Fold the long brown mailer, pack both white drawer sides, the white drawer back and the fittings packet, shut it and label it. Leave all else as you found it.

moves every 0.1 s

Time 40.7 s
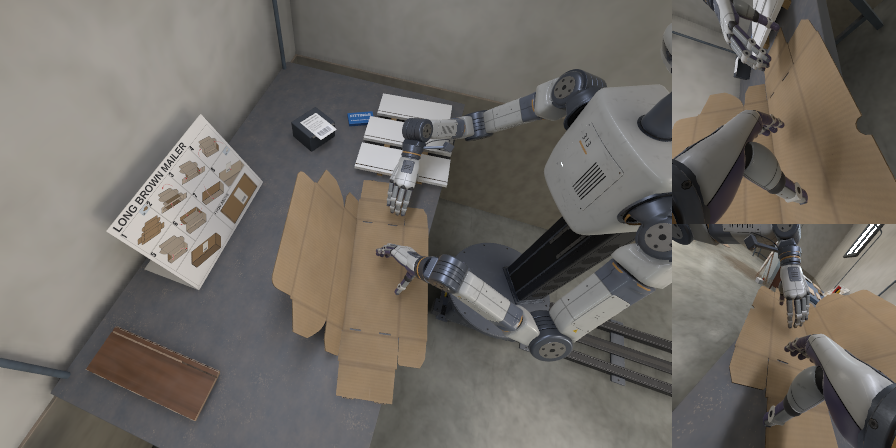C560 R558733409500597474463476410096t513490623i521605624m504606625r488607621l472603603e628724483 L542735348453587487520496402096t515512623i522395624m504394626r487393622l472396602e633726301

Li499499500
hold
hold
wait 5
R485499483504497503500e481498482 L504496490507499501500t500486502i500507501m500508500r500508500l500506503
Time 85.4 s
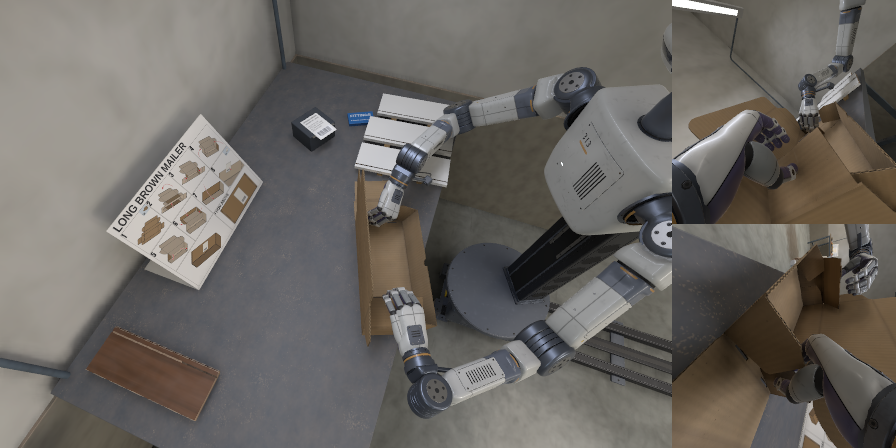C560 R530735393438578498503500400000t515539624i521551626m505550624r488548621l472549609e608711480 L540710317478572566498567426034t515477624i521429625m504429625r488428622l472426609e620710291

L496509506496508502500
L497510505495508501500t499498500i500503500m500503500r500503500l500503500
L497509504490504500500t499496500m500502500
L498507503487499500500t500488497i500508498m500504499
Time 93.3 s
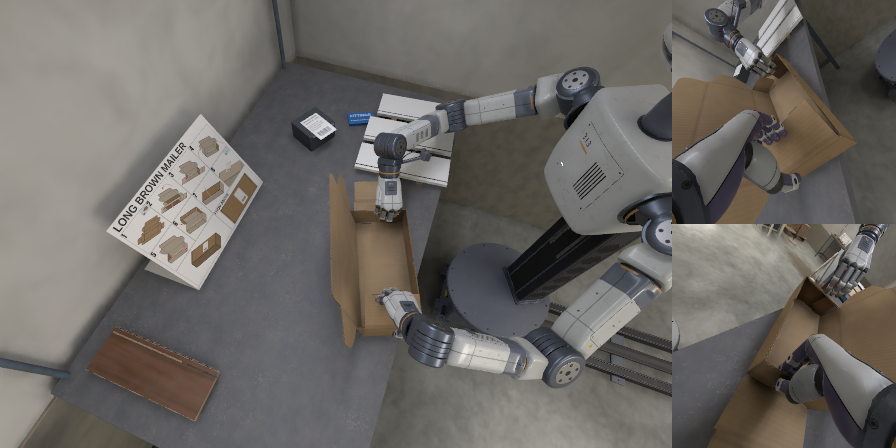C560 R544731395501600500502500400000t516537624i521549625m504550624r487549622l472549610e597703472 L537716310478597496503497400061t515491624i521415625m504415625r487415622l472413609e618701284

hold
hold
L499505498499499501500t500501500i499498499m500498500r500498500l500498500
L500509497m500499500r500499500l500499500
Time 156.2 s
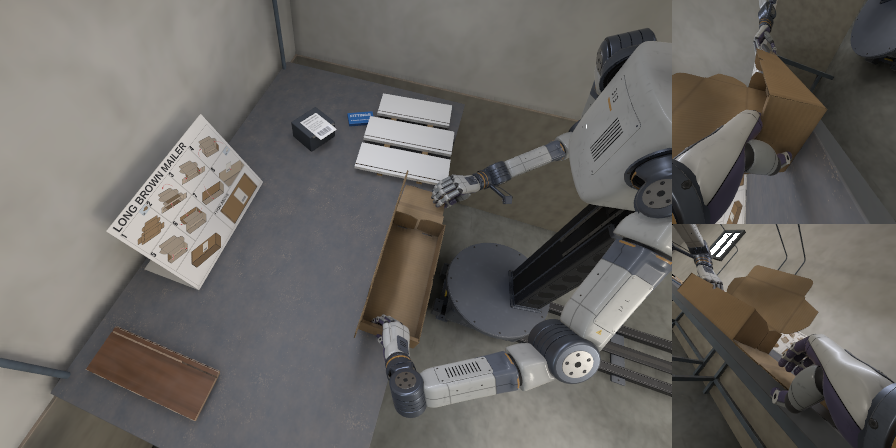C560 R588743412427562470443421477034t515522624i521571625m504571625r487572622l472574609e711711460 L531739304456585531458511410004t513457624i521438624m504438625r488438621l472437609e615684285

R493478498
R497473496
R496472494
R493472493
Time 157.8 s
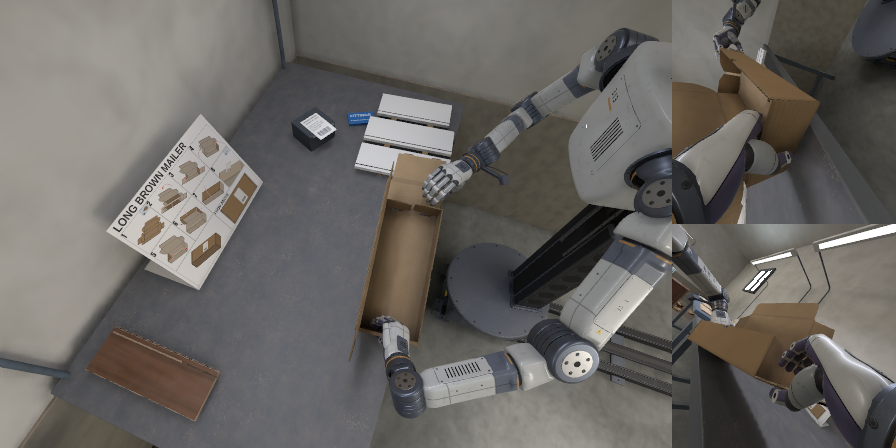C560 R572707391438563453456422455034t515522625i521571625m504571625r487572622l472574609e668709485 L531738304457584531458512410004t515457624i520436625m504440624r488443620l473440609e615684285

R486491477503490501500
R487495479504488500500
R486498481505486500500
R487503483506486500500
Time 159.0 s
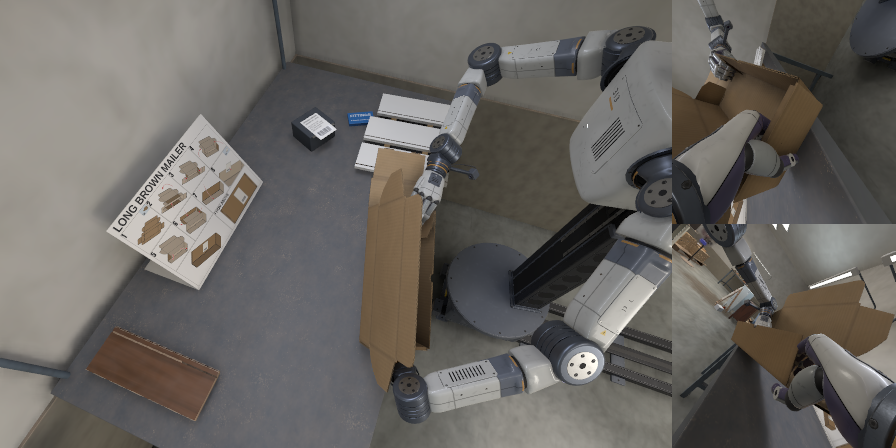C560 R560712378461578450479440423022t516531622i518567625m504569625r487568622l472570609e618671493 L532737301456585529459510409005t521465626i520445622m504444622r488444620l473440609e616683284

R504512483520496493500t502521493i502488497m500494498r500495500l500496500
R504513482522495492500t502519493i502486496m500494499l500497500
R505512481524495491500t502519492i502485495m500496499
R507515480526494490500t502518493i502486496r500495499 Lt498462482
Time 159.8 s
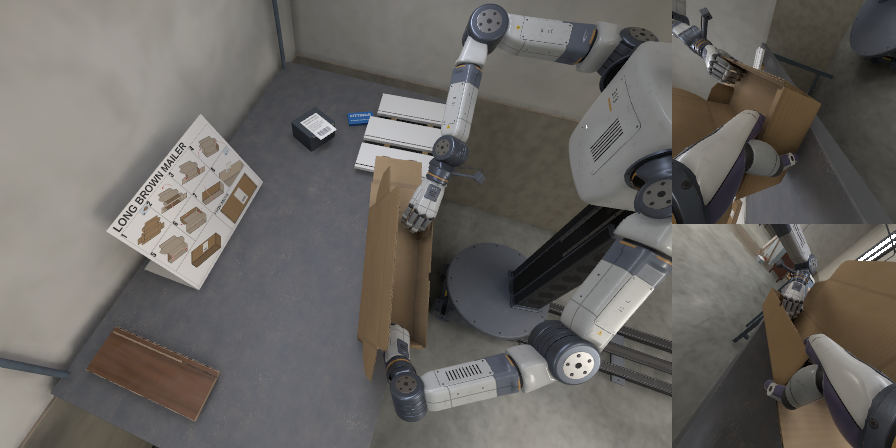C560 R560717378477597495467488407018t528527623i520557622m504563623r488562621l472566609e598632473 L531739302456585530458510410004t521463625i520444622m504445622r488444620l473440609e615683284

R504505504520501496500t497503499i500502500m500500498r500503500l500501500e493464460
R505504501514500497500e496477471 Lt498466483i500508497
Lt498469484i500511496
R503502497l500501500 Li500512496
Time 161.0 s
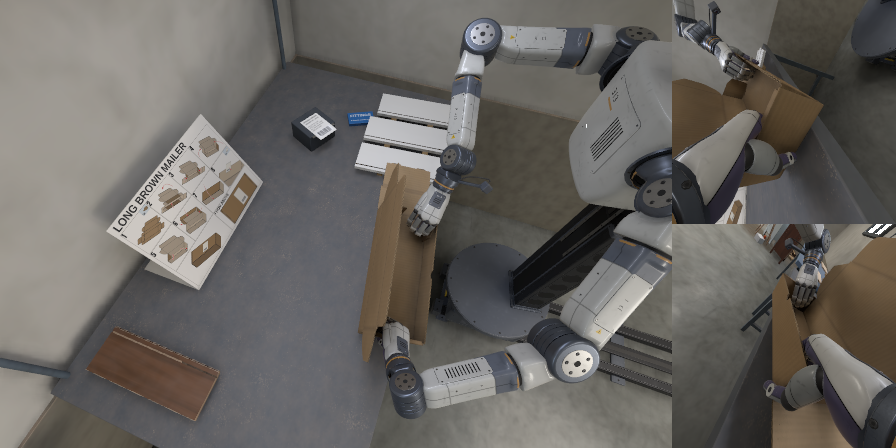C560 R567726380483599501456493411019t529527623i519559622m504563621r488565621l472568609e599642474 L531739303456585531458511410006t519461625i520440623m504440624r488442621l473439609e615683285

R516517493493504498500t489512497 Lt497490497i500502500m500499501
R516517493493504497500t489512497 Lt498490497
R516517493494504497500t488512497 Lm500499500
R516516492494504498500t488512497i502502501 Li500501500
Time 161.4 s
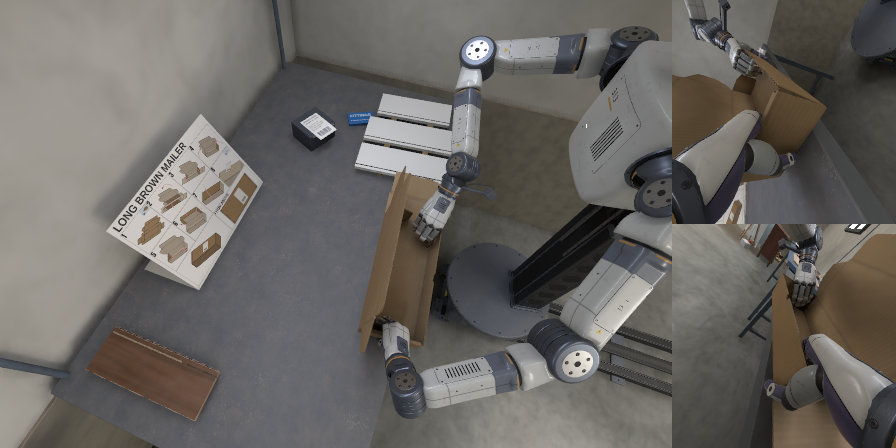C560 R573733378485599492448486416019t528528623i519559622m504563621r488566621l472568609e603656478 L531739304457585531458511410008t519463626i520441624m504439625r488442621l473439609e615683285

R516516491493504498500t488513497i502501502
R516515491493504497500t487513497 Lt498490497
R516515490493504497500m500499501r500498500 Lt497487495i501497500
R515514490494503497500t486513496
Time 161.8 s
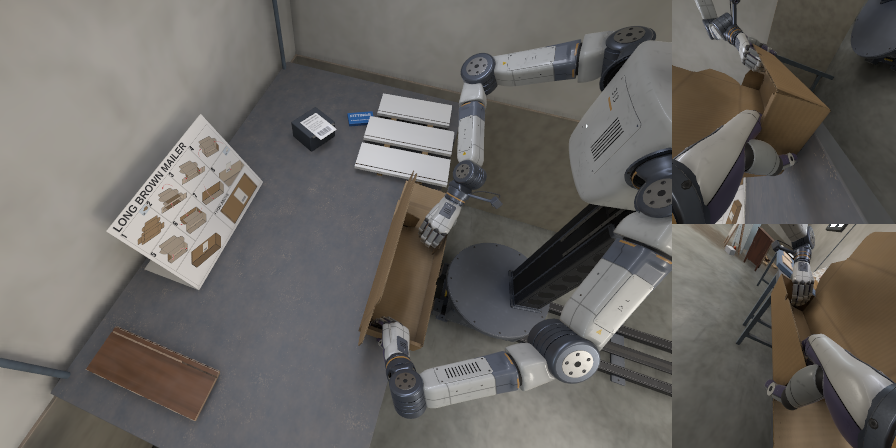C560 R578739375486598483441478422018t528528623i519560623m504563622r488566621l472568609e611671481 L531739304457585530458511410009t520463626i521440624m504439624r488442621l473439609e615683285

R510509493496501498500t486514496
Rr500498500 Lt496487496
Rt485515495i502500500r500498500
hold
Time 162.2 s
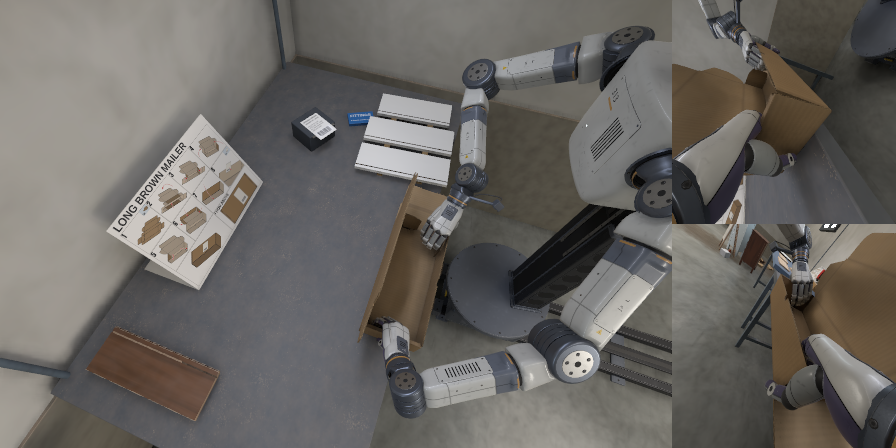C560 R580741374486597481440477424018t527528623i519560623m504563622r487566621l472568609e614676481 L531739304457585530458511410009t519463625i521438624m504439624r488441621l473439609e615683285

R503499497500499498500m500500499 Lt497484495i500502500m500501500
R505495501500504498500t485515495r500497500e499499501 Lt499475490i499507499m500503499r500502499l500501500
R507490508500508499500t484516495 Lt500465483i499512496m500506497r500503499
R509488518500509499500t485515494
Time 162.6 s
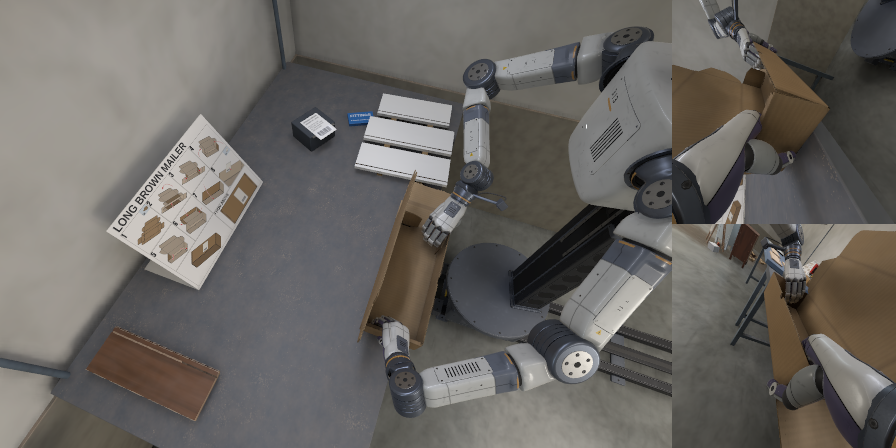C560 R581738377484597482433476429016t524532622i519563624m504563621r487569622l472568609e615677483 L532739304457585531458511410004t519458624i520439624m504439624r488440621l473439609e615684285

R511488527501507499500t486514494i502497499m500500501r500494499 Lt500475489i500509497m500505498r500503499l500501500
R515487535501504498500i502493498r501492499 Lt500494498i500505499m500503500r500502499l500501500
R516483539501500498500t489505497i501486496r501492498 Lt500505501i500502500m500501500r500500499l500499500
R513473535500496499500t497498501i500485495r500497499e509470538 Lt500507501i500499500m500498500r500498500l500497500
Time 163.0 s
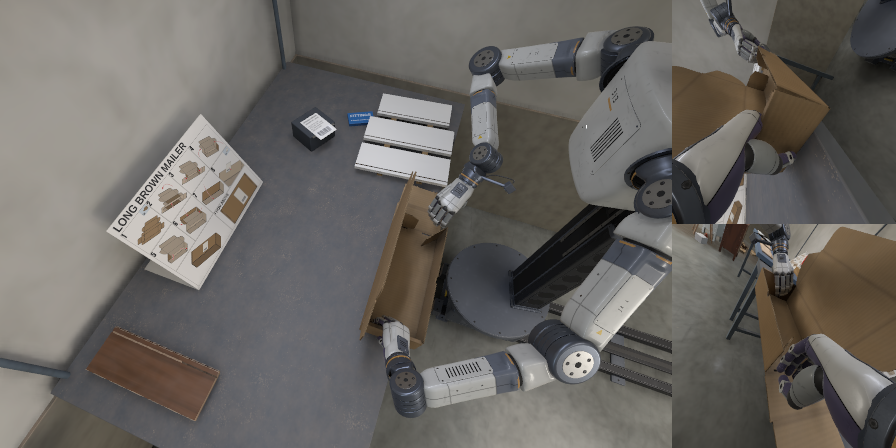C560 R586731391485597484430478432003t512543617i521558622m504563622r488562621l472568609e621675495 L531738304456585531458511410007t519461625i521439625m504439625r487439621l473438610e615684285

R508466526500494500500t505487506i499503501m500503502r500507500l500505500e503464530 Lt500506500i500495500m500495500r500495500l500497500
R504475514t505484506i500510503m500505502e500474518 Lt498521499i500482500m500484500r500486500l500485500
R502490504500498499500t502487504i500512504m500505502r500507501 L500499499t497520499i500485500m500488500r500490500
Rt500492502l500501500 L501489499t497514499i500493500m500493500r500492500l500491500
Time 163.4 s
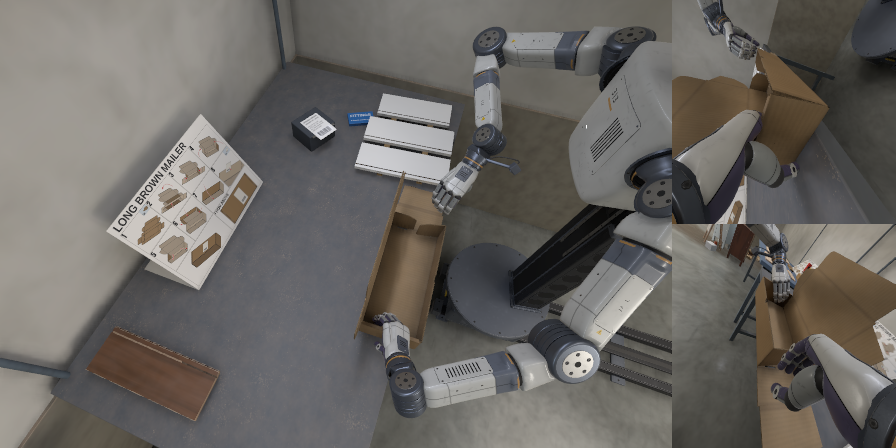C560 R588723396486598483433478429025t516527624i521567625m504568624r488569622l472572609e622665503 L531738304456584531458511410041t517480624i521423625m503425625r487427621l473424610e615684285

Rt499496501i500504501m500502501 L501477500i500502500l500497499
R500500500 L501471501t498500500
Rt499499500m500501501 L502470501t499505500i500495500m501494500r500493500l500493500
L507465505498499497500t499517500i500482500m501482500r500482500l500487500
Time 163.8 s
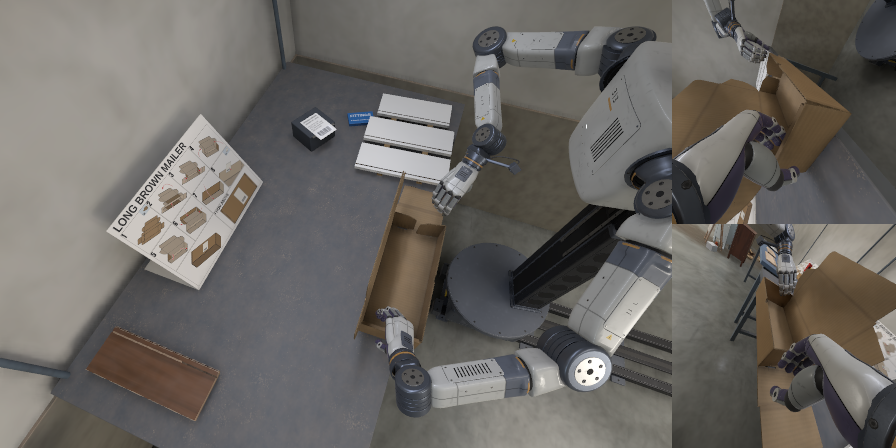C560 R588723396486598483433478429030t516524624i521569625m504569625r488570622l472572610e622664503 L532726304456585531458511410046t515484624i521423625m504422625r487422622l473419609e618681281

L512463513495499495500t499519500i500481500m500482500r500481500l499482498
L516471527494499494500t500514500m500487500
L518483540495499494500
L518493547495499493500l500498499
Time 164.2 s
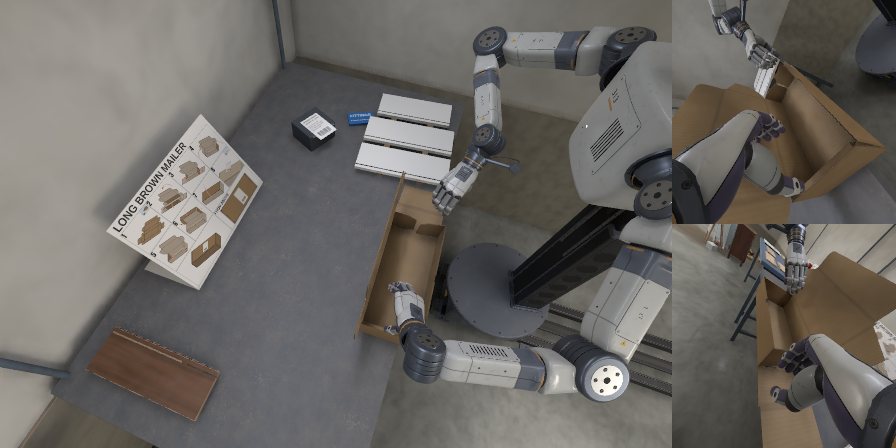C560 R588723396486598483433478429030t515524624i521569625m504570625r488570622l472572610e622664503 L539716316463590523460507408080t515501624i521406625m504406625r487406621l472406607e622680277

L517498547494498493500e502503501
L516503546494498494500e499504504
L516508544495499494500
L513521537495499494500
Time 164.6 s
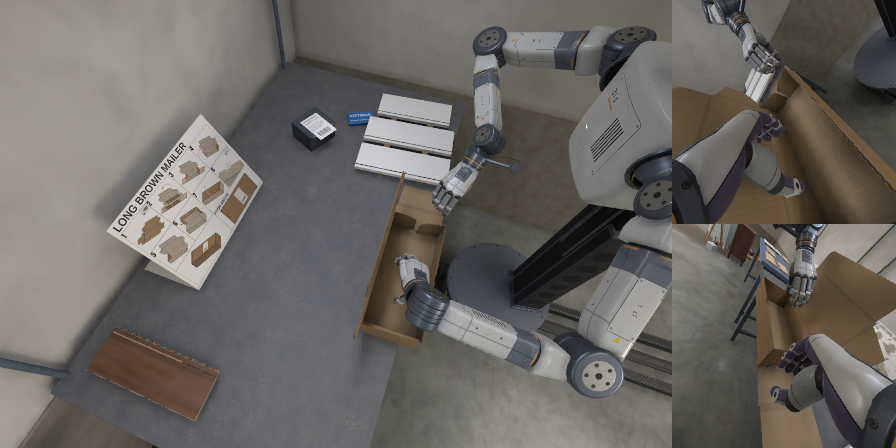C560 R588723396486598483433478429030t515524624i521569625m504570625r488570622l472572610e622664503 L546718335471595514463502407080t515501624i521406625m504406625r487406621l473406608e622682278

L509535528495499494500
L506544519497499496500
L504545513
L503528506
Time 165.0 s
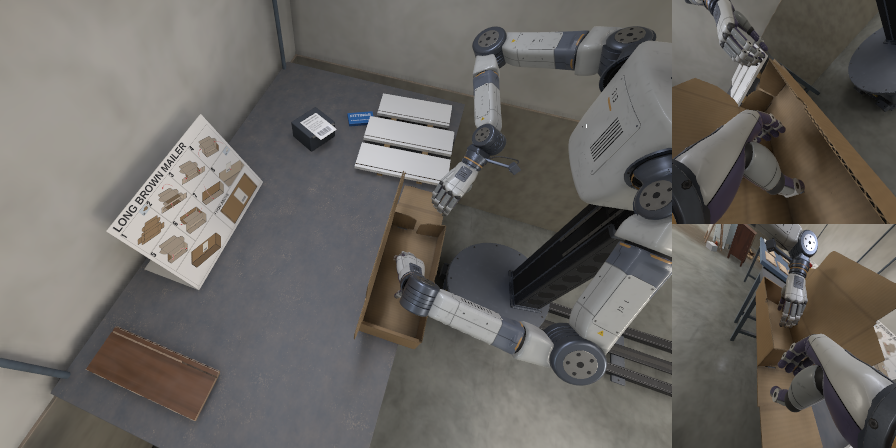C560 R588723396486598483433478429030t515524624i521569625m504570625r488570622l472572610e622664503 L549735342476597509464500407080t515501624i521406625m504406625r487406621l473407608e622688284

L501511502
hold
hold
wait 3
R500501500
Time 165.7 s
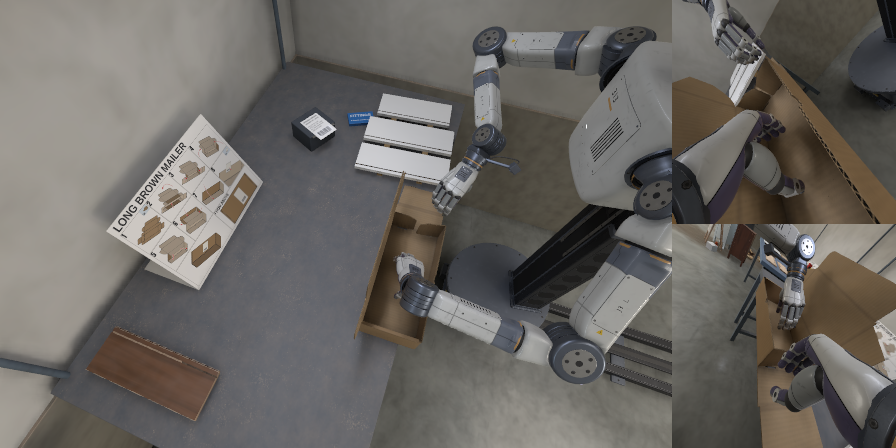C560 R588723396486598483433478429030t515524624i521569625m504570625r488570622l472572610e622664503 L549736342476597510464500407080t515501624i521406625m504406625r487405621l473407608e622689285

hold
hold
hold
R489492494501494500500 L499508501500498500500
R479486486502488500500 L498515502500496500500
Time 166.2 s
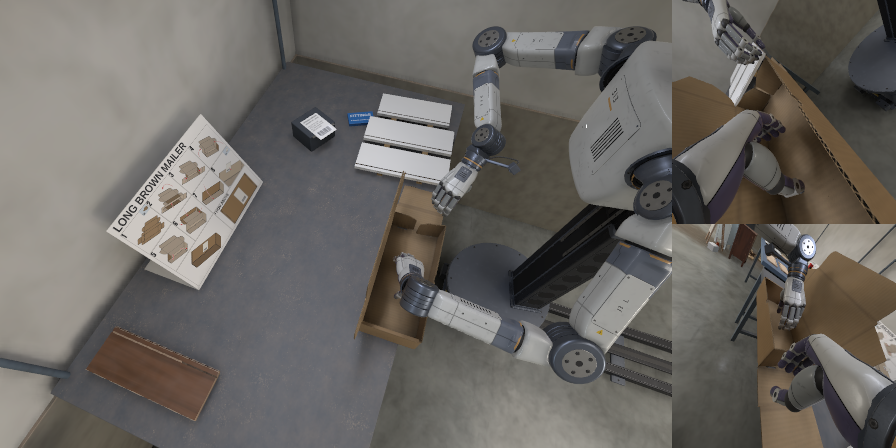C560 R587723395487598483435478427030t515524624i521569625m504569625r488570622l472572610e620662502 L549737342475596509465500406080t515501624i521406625m504406625r487405621l473407608e622689285

R476488478502485500500 L498516501
R481497473502485499500 L498511499
R486509472502485499500 L500507500
R490519476502487499500 L500509500
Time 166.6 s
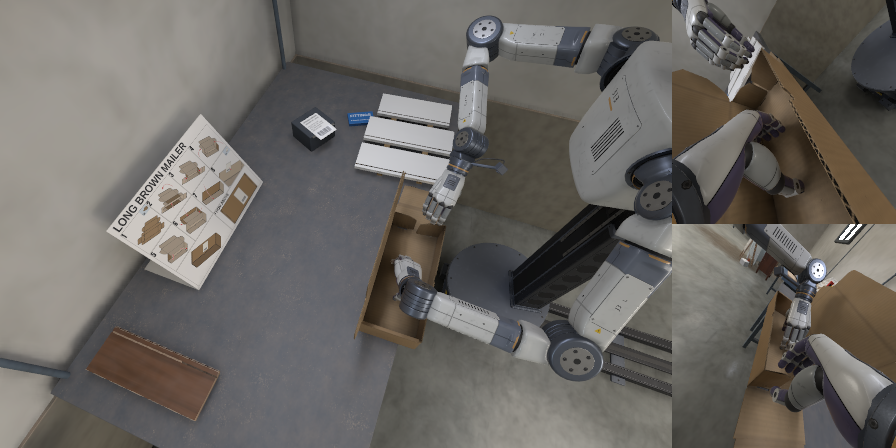C560 R579721385491598483453481414030t515524624i521569625m504569625r488570622l472572610e607650491 L548741343475596509467501406080t515501624i520405625m504406625r487405621l473407608e623691287

R494528486502492499500 L500510500
R496531494501498500500 Li501500501
R499523503500507500500
R501509509500516500500e520538516 Lt501499500i502500501
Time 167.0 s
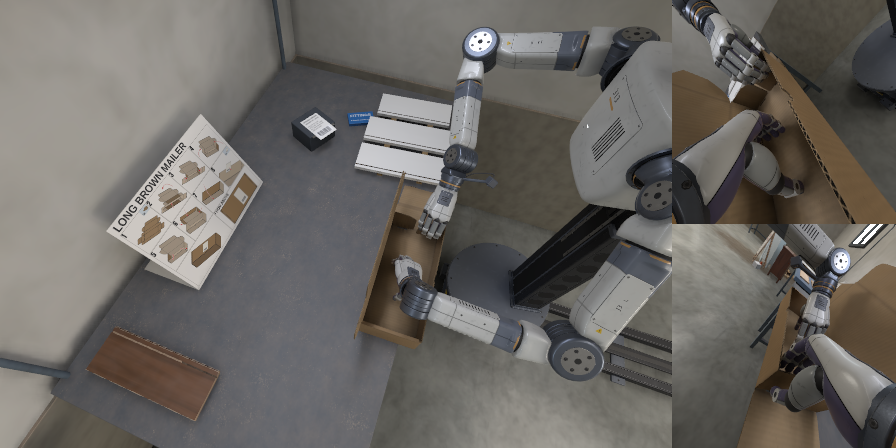C560 R577732382492599485455483412030t515524624i521569625m504569625r488570622l472572610e606656485 L548741343475596510467501406080t514501624i520406625m504406625r487405621l473407608e623691287

R503501512500520500500e522536516
R504500510500520500500e521533511
R504501508500520500500e519530506
R504501506500520500500e516527501 Li502500500
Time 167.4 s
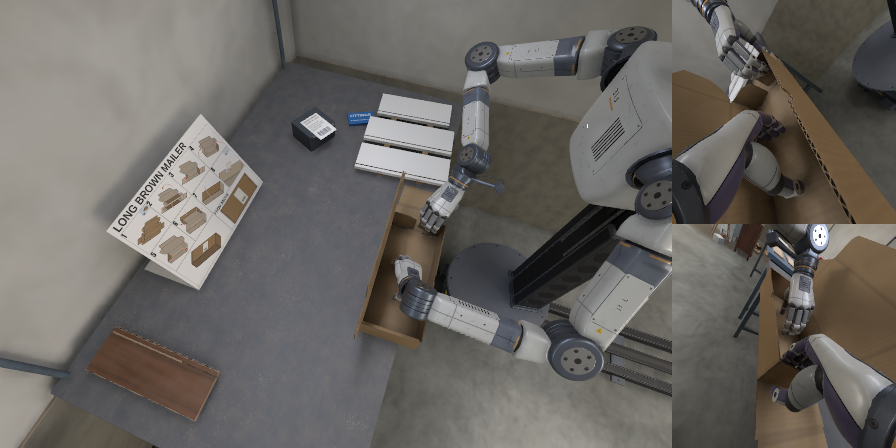C560 R579732386488599488432483429030t515524624i521569625m504569625r488570622l472573610e615669490 L548741343475596510467502405080t515501624i520406626m504406625r487405621l473407608e623691287

R505501505500520500500e513525496
R506500504500520500500e511523493 Lt501498501i503500500
R507500502500520500500e509522489 Lt502498501
R507501501500520500500e508521486
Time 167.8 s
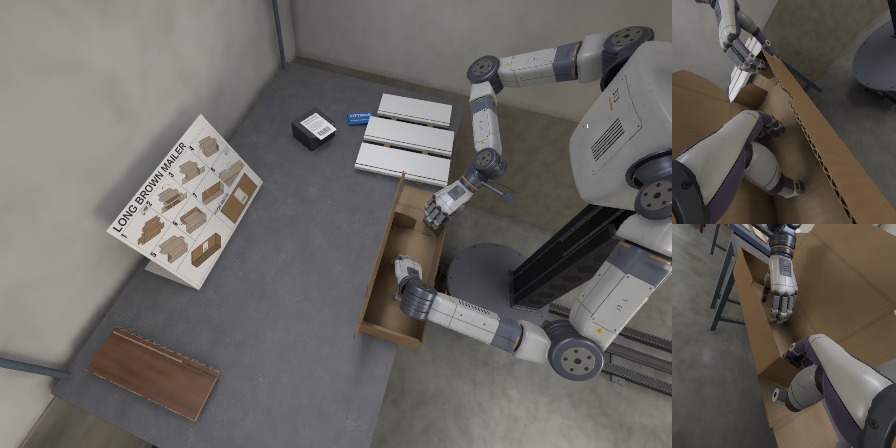C560 R582732388485599491414483451030t515524624i521569625m504569625r488570622l472573610e620679487 L548741343475596510468501405080t515501624i521406625m504406625r487405621l473406608e623691287

R508501500500520500500e507521483
R507501500501519500500e506519482 Li502500501
R505501500501512500500
Lt501498500
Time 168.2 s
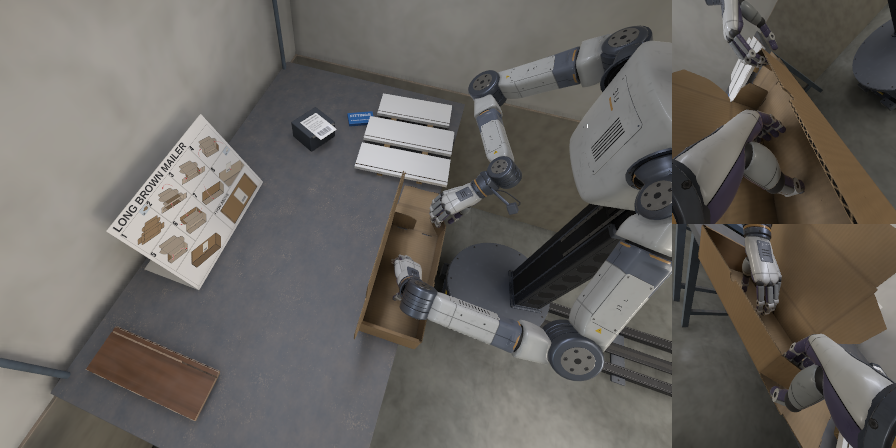C560 R585732389483598495405483474031t515524624i521570625m504570626r488570622l472573610e622686481 L548741343475596510468502405080t515501625i521406626m504406625r487405621l473406608e623691287

R499501500
Ri501499500 Lt500497500i501500500m500501500
R498501500500500500500 Lt500492501i500503500m500502500
Lt500493501
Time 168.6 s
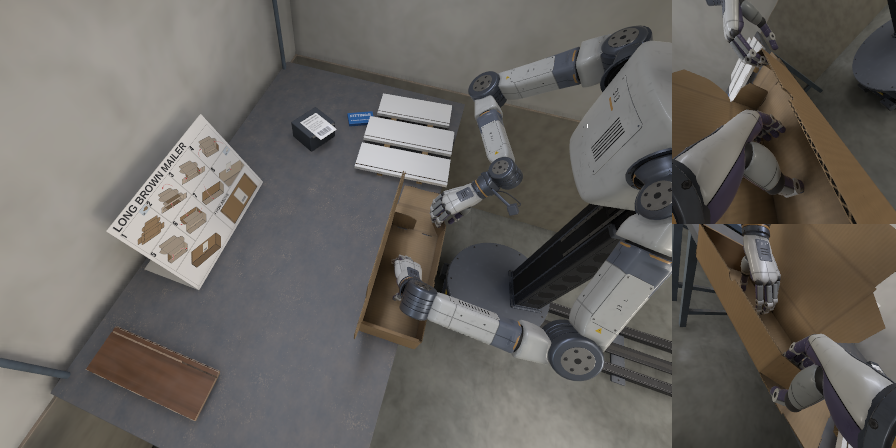C560 R585732389483598495405482474031t515524624i521570625m504570626r488570622l472573610e622687481 L548741343475596510468501405079t515501624i520405626m504407625r487405621l473406607e623691287

R499493500 Lt500494501i500502500m500501500
R499478502 Lt501496500
R504474511498499505500t500498500i500501500m500502500r500502500l500501500 Lt501497500i501501500m500499500
R514484526495497514500i499501500e520496536
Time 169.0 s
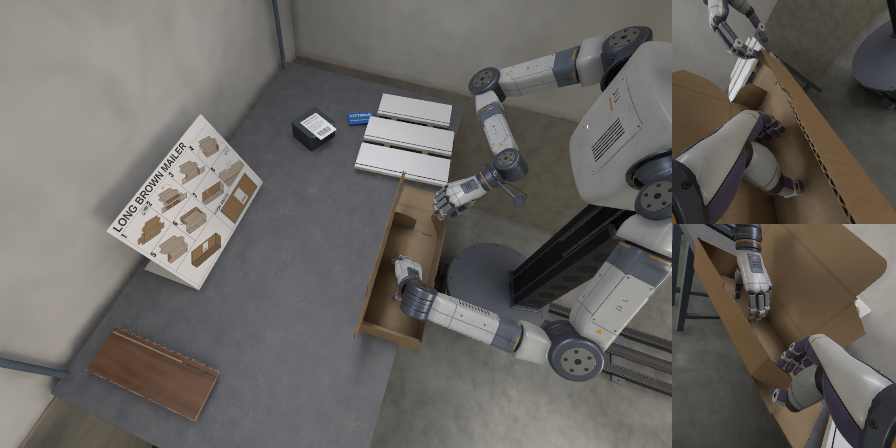C560 R587724391478597493406477474032t515523624i522571626m504571626r488571622l472573610e622685484 L548741342475596510467501405079t514501624i520405625m504407625r487405621l473406607e623691287

R523496537493496521500i499501500e537500550 Lt501498500
R527502540492496524500e550501553
R527509537491495524500e556501547
R527518533491495524500e557501538 Lt501498500m500499500
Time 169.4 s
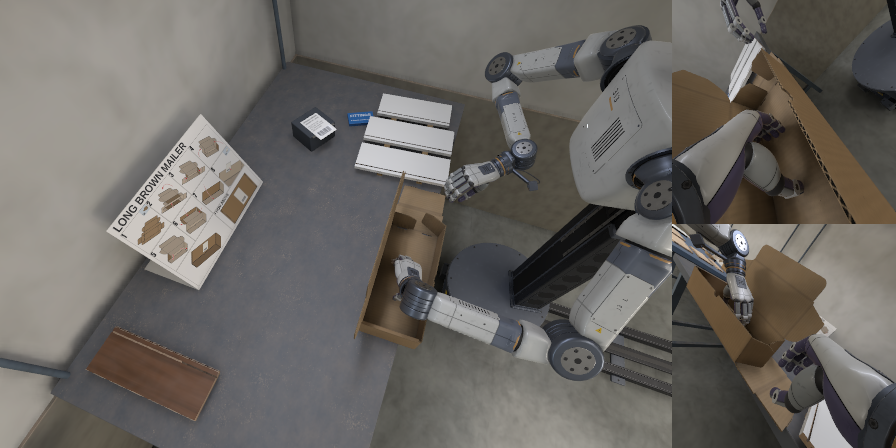C560 R597724407448583481422444473034t515522624i521571625m504572626r488572622l472573610e640685503 L548741343475596510467501405080t514501624i520405625m504407625r487405621l473406607e623691287

R521529526492495524500e546505523 Lt501498501
R510540516492495524500e529512504
R502537507493495518500
R499521502496497509500
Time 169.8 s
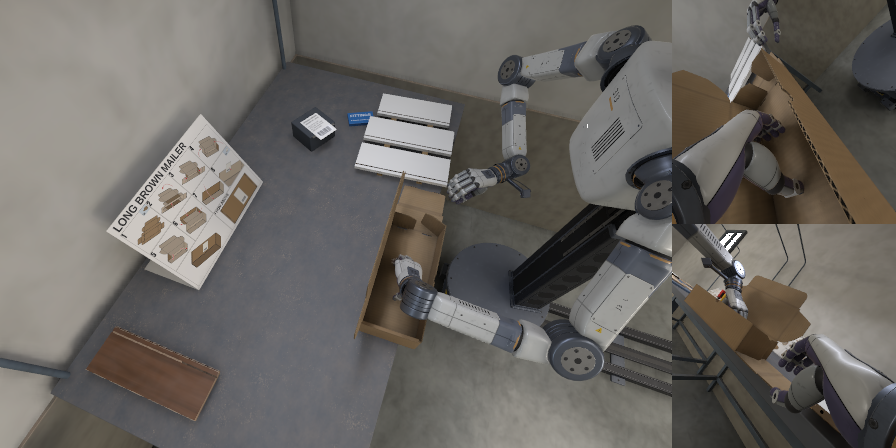C560 R600737412428562469443421476034t515522624i521571625m504572626r488572622l472573610e654689508 L548741343475596510467501405080t514501624i520406625m504406625r487405621l473406607e623691287

R499507500499499502500
R499501500
Lt501499500
R492494496502498497500
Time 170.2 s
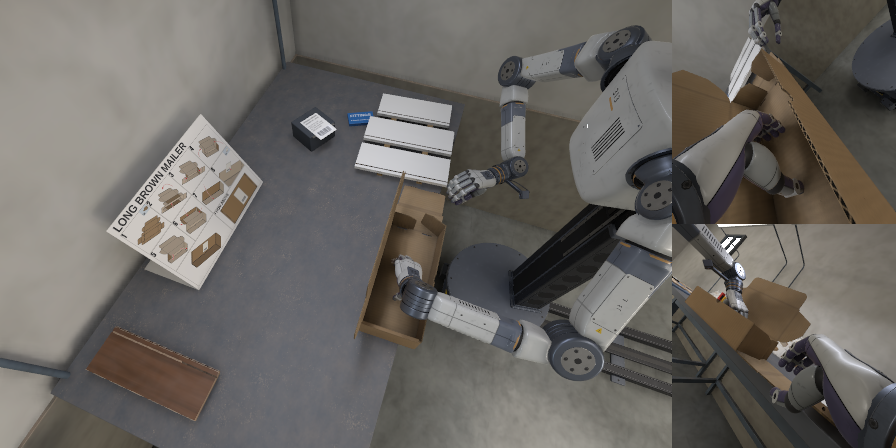C560 R600737412428562469443421476034t515522624i521571625m504572626r488572622l472573610e654689507 L548741343475596510467501405080t514501624i520406625m504406625r487405621l473406607e623691287

R483482488505494491500
R473480480507491487500
R466492474508490486500e462484493
R464503468508490486500e454487482
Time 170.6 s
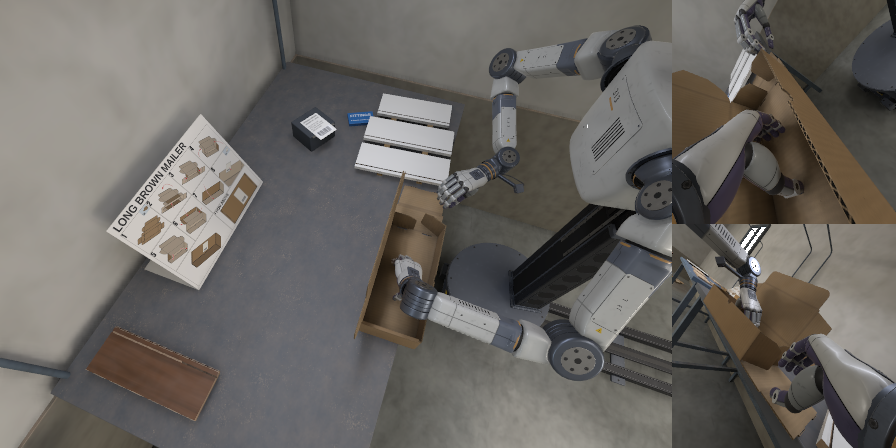C560 R589732403444576468435435461034t515522624i521571625m504572626r488572622l472573610e644684507 L548741343475596510467501405081t514501624i520406625m504406625r487405621l473406607e623691287

R466506465508491486500e451486475
R472504468507491487500e456483476
R479501477506490491500e465480483
R484499487505490494500
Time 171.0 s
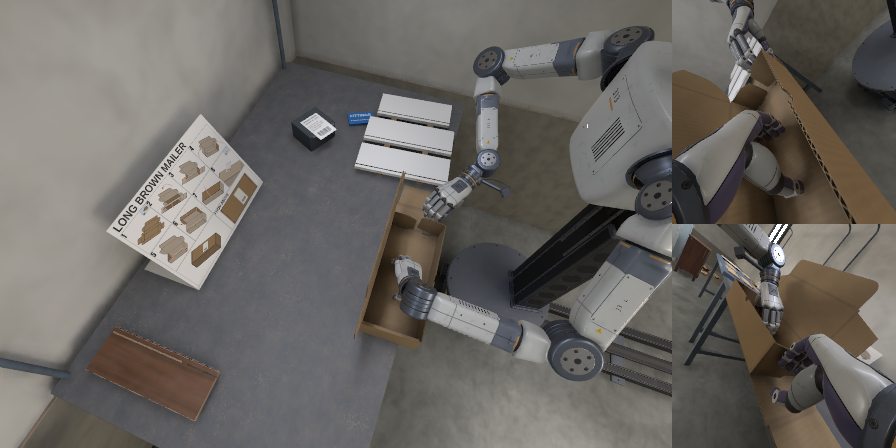C560 R580734392460586469432450446034t515522624i521571625m504572626r488572622l472573610e626677498 L548741343475596510467501405081t514501624i520406625m504406625r487405621l473406607e623691287

R485499490504490494500
R487499488504490494500
R492499484505489495500
R496499482506489495500i501500500
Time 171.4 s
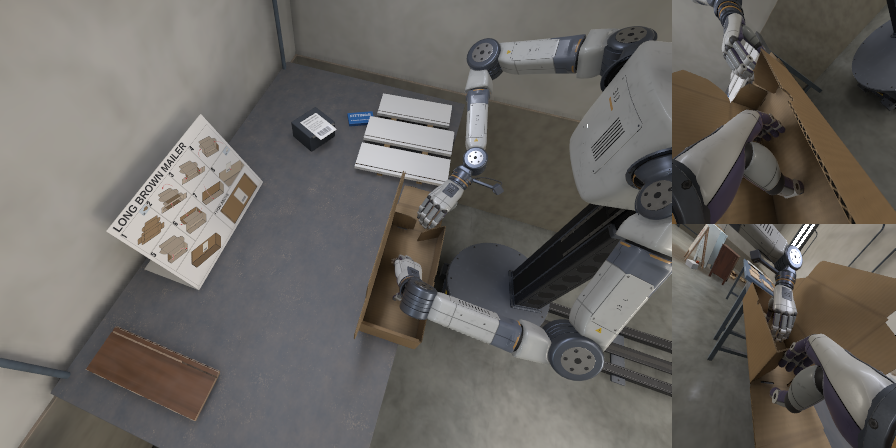C560 R577733386471591470438458433034t515522624i521571625m504572626r488572622l472573610e616668494 L548741343475596510467501405081t514501624i520406625m504406625r487405621l473406607e623691287

R496499481506489494500
R496499486505491495500
R498500493
Ri500501500
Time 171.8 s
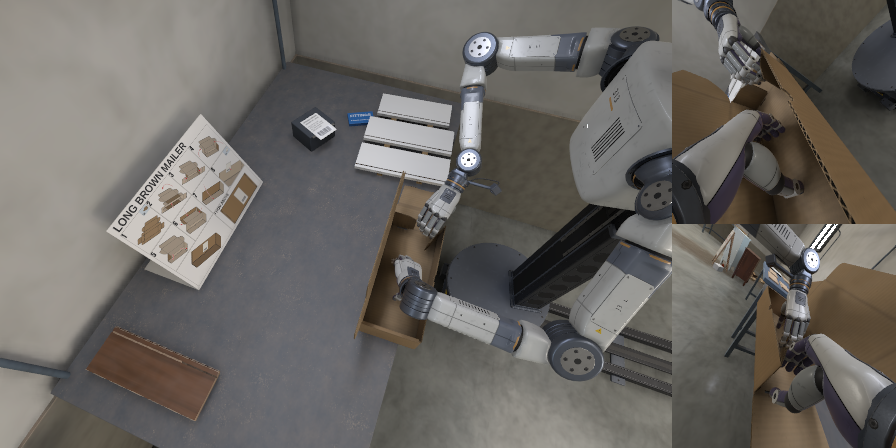C560 R576733382479594472443465425034t515522624i521571625m504572626r488572622l472573610e608659487 L548741343475596510467501405081t514501624i520406625m504406625r487405621l473406607e623691287

hold
hold
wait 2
R497501499
hold
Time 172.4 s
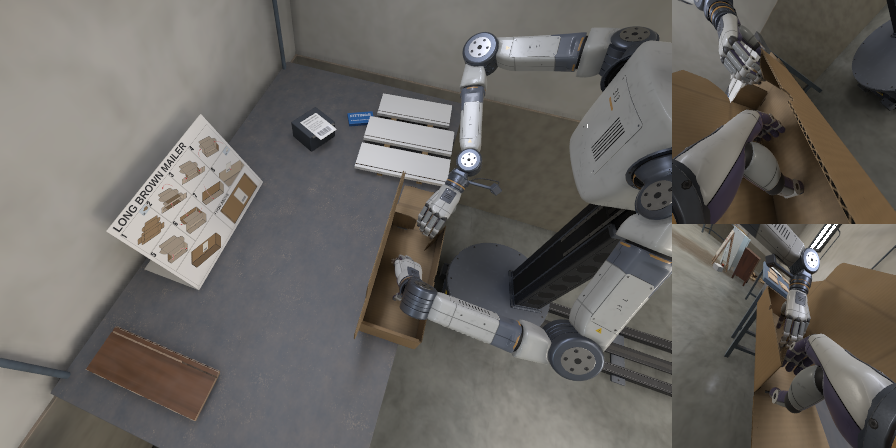C560 R576733382479594472443465425034t515522624i521571625m504572626r488572622l472573610e608659487 L548741343475596510467501405081t514501624i520406625m504406625r487405621l473406607e623691287

Ri499500500
R498501500
hold
hold
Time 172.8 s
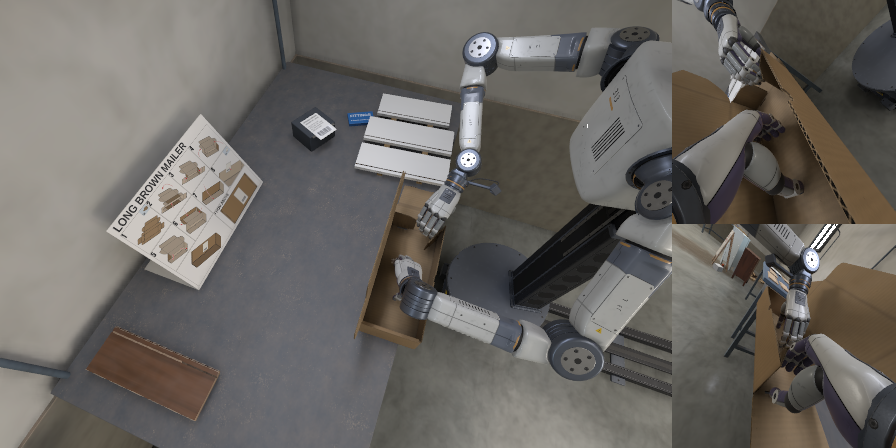C560 R576733382479594472443465425034t515522624i520571625m504572626r488572622l472573610e608659487 L548741343475596510467501405081t514501624i520406625m504406625r487405621l473406607e623691287

hold
R502502509497506503500i501501500e513516512
R505504519494513506500e529533524
R507505526492516507500e539540528
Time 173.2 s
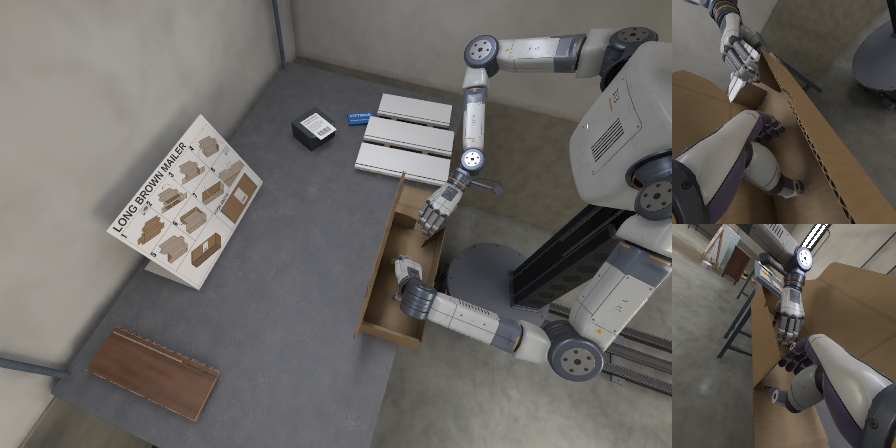C560 R577733385473592471439460432035t515522624i521572625m504572626r488572622l472573610e614665492 L548741343475596510467501405080t514501624i520405625m504406625r487405621l473406607e623691287

R509503527492516508500e543539526
R521497529491515511500e551536528
R534492532490514514500i500499500e558531530
R541493536490514515500e562526528
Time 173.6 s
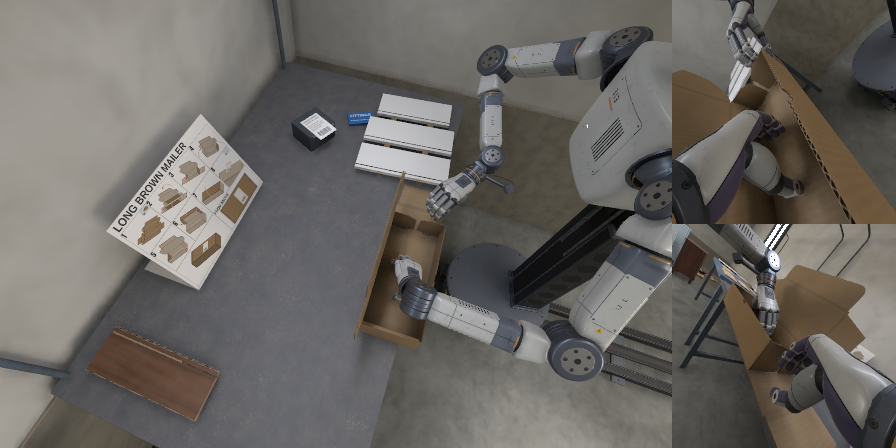C560 R585731397453582467434443452035t515522624i521572625m504572626r488572622l472573610e634679503 L548741343475596510467501405081t514501624i520406625m504406625r487405621l473406607e623691287

R541500536490514516500e561523522
R533515533491513516500e551522509
R524528526491512515500e536522497
R513523515494507510500e520516494
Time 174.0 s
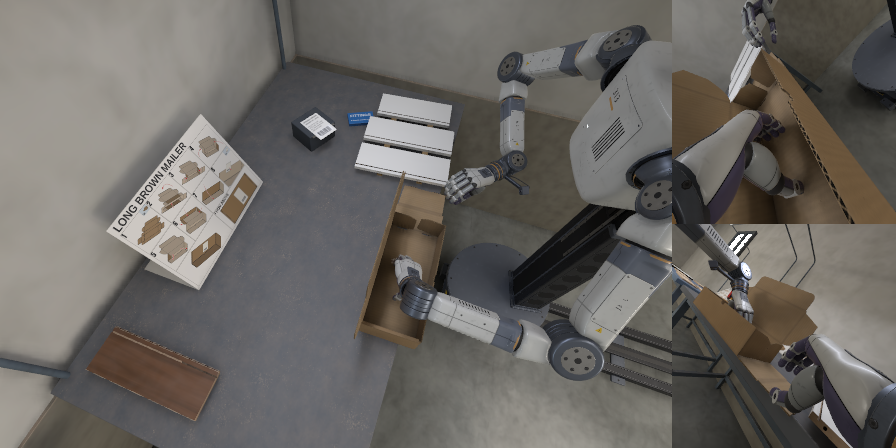C560 R598735411430565469441424473034t515522624i521571625m504572626r488572622l472573610e654688508 L548741343475596510467501405081t514502624i520406625m504406625r487405621l473406607e623691287

R505510505e507507496
hold
hold
R492509499
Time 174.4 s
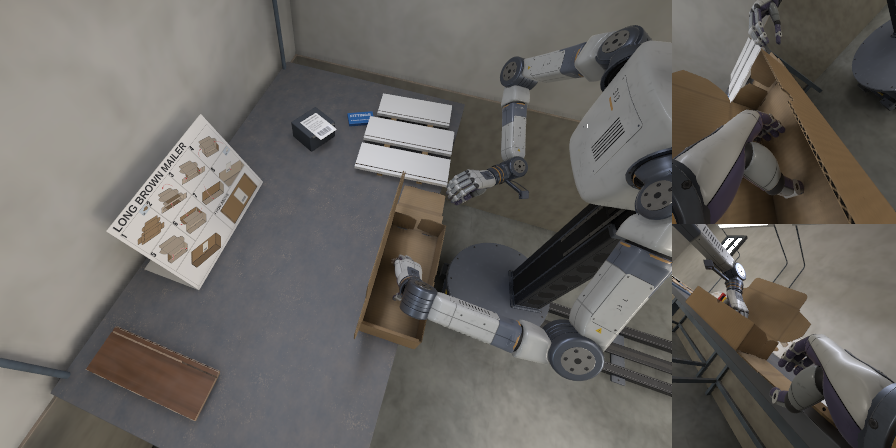C560 R600737412427561469444421475034t515522624i521571625m504572626r488572622l472573610e656690507 L548741343475596510467501405081t514501624i520406625m504406625r487405621l473406607e623691287

R486516498
R481517498
R479513499
R477506499
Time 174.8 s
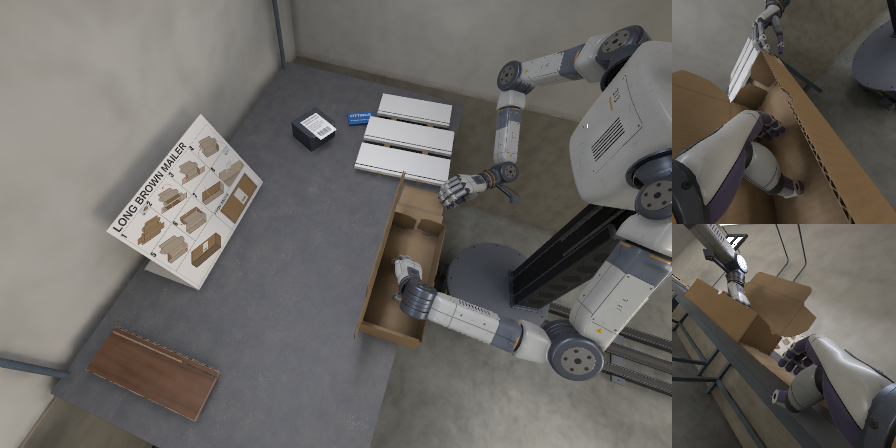C560 R594743412427561469444421475034t515522624i521571625m504572626r488572622l472573610e653692504 L548741343475596510467501405081t514501624i520406625m504406625r487405621l473406607e623691287

R476500500
R483489499
R493479497e494492505
R497474495
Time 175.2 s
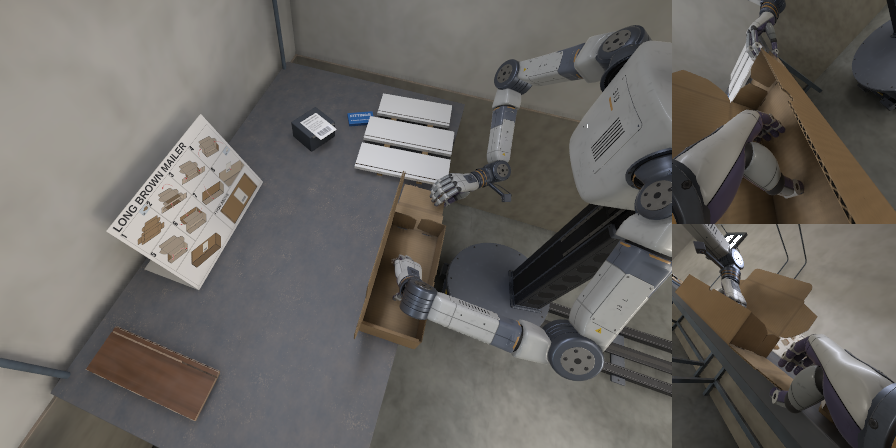C560 R587739411428562469444421475034t515522624i521571625m504572626r488572622l472573610e650690504 L548741343475596510467501405081t514501624i520406625m504406625r487405621l473406607e623691287

R494473494
R491475493
R488475492
R487475491500498500500t500502500e488492501
